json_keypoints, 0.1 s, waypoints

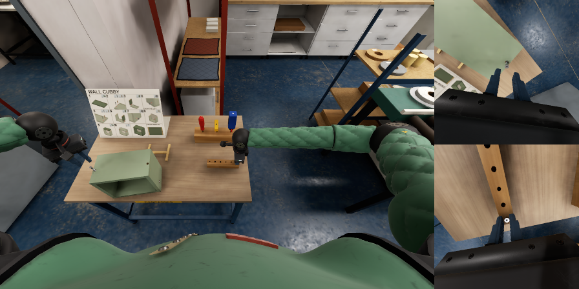R 585 -107 60, 0 0 -100, 100 -3 0, 14. L 463 538 275, 0 0 -100, -56 83 0, 26. Base. Head 0 54. Camera 133 4 859, 58 0 -82, 0 -100 0
{"right": {"points": [585.0, -107.3, 180.0, 568.0, -106.8, 60.1, 602.0, -107.9, 60.0]}, "left": {"points": [462.9, 537.3, 394.5, 449.8, 556.8, 274.6, 475.7, 518.4, 274.5]}, "base": [0.0, 0.0, 0.000], "head": [0.000, 0.950]}

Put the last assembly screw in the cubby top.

{"right": {"points": [585.4, -106.7, 180.6, 575.0, -107.1, 60.6, 595.5, -107.5, 60.6]}, "left": {"points": [462.9, 538.7, 393.7, 449.9, 557.4, 273.6, 476.2, 519.2, 273.7]}, "base": [0.0, -0.2, 0.000], "head": [-0.003, 0.947]}
